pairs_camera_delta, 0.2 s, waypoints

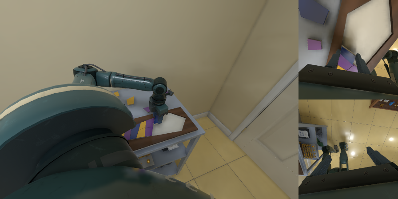R 393 230 45, 0 76 64, 62 51 -60, 110. L 45 102 587, 0 76 64, 44 58 -69, 47. Base. Head 52 40. Camera 501, 0 -77 -64

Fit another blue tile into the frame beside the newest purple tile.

L: position x=+0 y=+4 z=+3 grip=-11 | base forward=+0 left=+0 turn_left=+0.0
